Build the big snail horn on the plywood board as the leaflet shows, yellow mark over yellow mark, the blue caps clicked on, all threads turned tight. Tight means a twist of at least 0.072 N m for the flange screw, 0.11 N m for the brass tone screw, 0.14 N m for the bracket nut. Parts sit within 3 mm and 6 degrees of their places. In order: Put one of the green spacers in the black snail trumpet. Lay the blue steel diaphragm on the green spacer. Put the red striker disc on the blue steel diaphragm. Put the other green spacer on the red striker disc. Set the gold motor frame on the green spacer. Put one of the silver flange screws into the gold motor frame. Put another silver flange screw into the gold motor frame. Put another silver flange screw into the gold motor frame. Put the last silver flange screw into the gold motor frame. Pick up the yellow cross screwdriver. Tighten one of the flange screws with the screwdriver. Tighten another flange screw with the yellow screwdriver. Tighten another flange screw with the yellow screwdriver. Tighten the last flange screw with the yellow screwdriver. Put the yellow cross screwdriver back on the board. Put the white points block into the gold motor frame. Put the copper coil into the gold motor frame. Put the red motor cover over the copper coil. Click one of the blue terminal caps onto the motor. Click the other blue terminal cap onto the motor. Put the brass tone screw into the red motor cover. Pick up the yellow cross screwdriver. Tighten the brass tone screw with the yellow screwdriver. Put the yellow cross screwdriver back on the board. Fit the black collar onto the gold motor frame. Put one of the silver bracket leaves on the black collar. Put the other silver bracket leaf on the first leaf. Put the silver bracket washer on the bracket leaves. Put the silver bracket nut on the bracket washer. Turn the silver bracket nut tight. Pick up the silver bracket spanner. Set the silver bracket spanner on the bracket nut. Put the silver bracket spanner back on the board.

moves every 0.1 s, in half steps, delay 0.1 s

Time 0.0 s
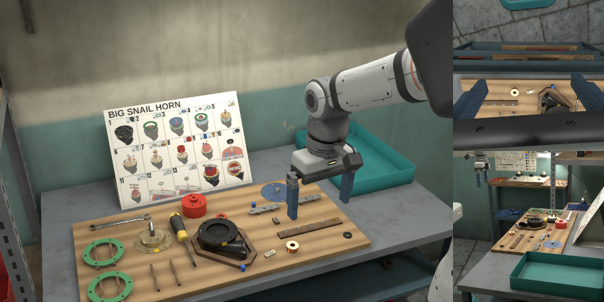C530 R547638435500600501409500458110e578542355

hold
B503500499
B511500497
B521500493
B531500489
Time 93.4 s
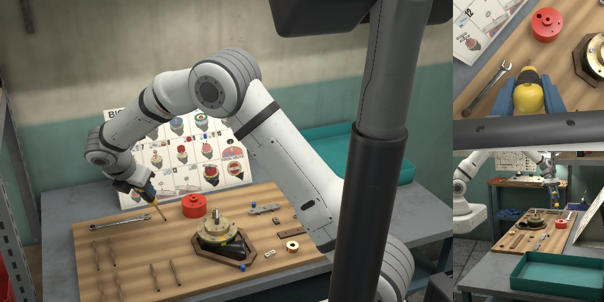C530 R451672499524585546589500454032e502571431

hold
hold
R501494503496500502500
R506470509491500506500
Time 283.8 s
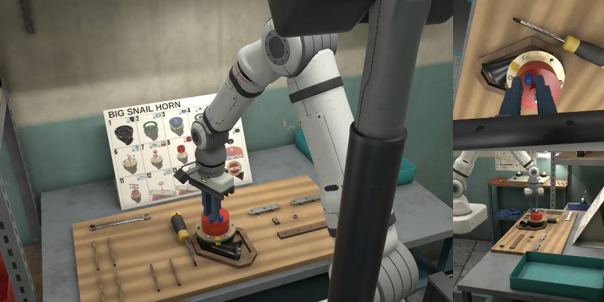C530 R493680486499600499426500568017e532556434

R568470521
R604508530
R624534536501500498500
R627536536
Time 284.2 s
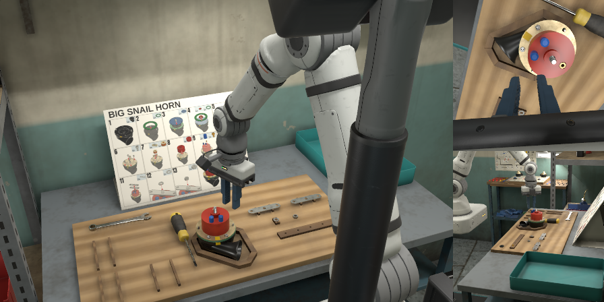C530 R508676490499600499426500568022e540553432

R626536535
R626536535
R626538538
R627538536501498498500
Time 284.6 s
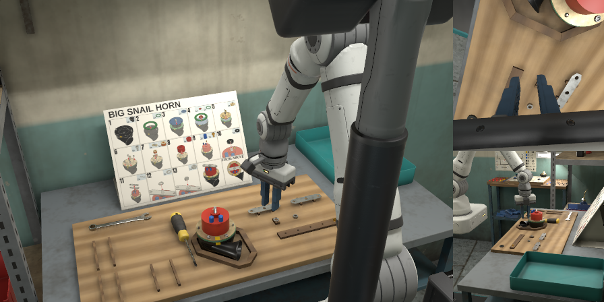C530 R533683498499600499426500568022e549554439

R627538536
R627538536
R624536536
R617534534
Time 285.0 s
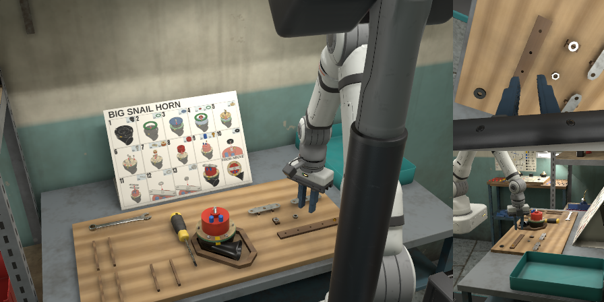C530 R559691505499600500426500567022e559558447

R594528528
R568520521
R536512511
R514504504
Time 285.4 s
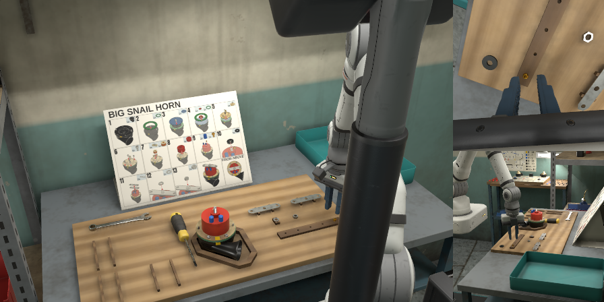C530 R576696510499600500426500567022e569563454

hold
hold
hold
R500518500
R501536498
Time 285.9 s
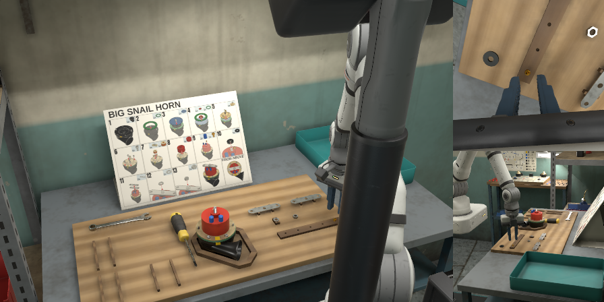C530 R577696510500600500426500567022e570563455

R501544498
R501536498
R501520498
hold
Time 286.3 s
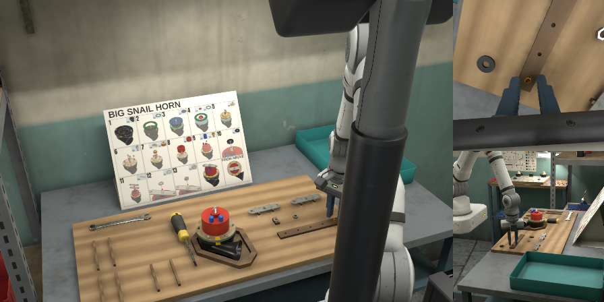C530 R577704510500600500426500567022e570567460

R500500500
R500500500500500500495
hold
R500500500500500500495
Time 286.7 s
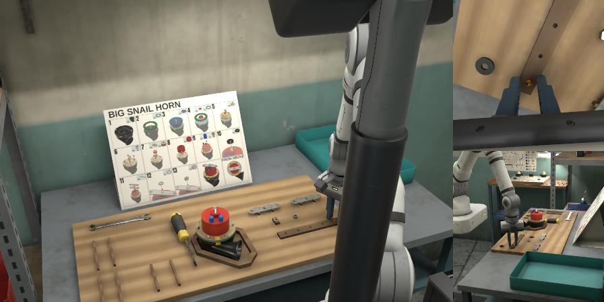C530 R577705510500600500426500567020e571568460

R500498500500500500495
R498498499500500500495
R500500500500500500497
R500500500500500500497
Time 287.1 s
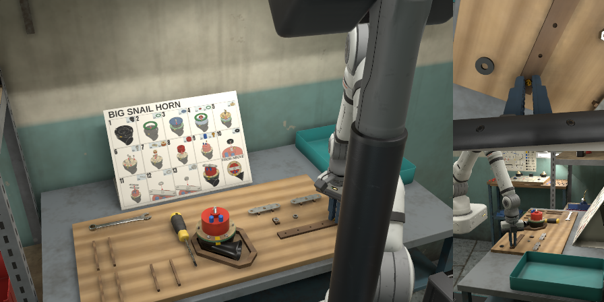C530 R577705510500600500426500567009e571568460

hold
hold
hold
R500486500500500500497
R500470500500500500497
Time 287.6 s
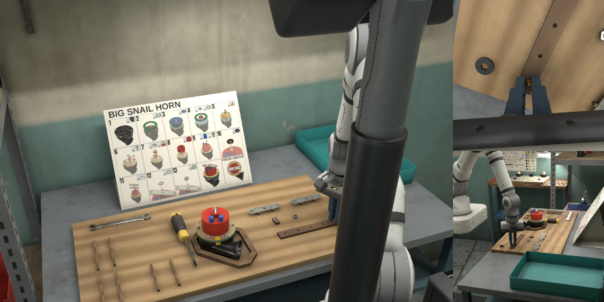C530 R577705510500600500426500567008e571568460

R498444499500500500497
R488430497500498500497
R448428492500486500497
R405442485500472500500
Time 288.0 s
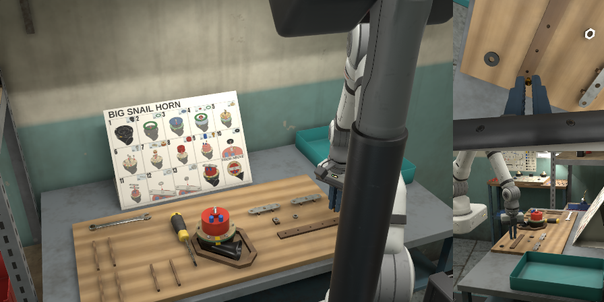C530 R576693510500600500425500566009e569562454

R375458482500464500500
R366468481500464500500
R363472482499462502500
R362472481499462502500
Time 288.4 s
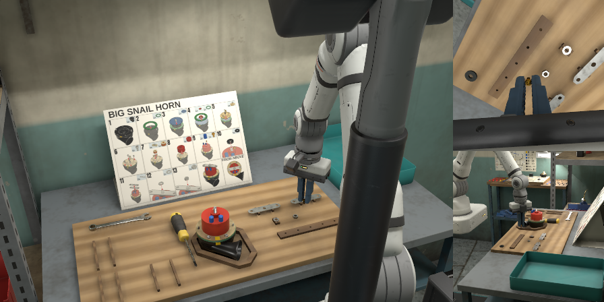C530 R551685506501600500412501547008e558556445

R362472481499462502500
R363474479499462502497
R362472481501462503497
R362474481501462503497
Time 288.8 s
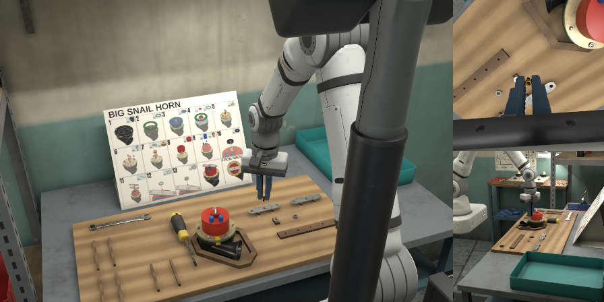C530 R523679502501600500402501521008e547555440

R363476482499462502497
R375486482499464502497
R414514489499476502497
R456536495499488502497
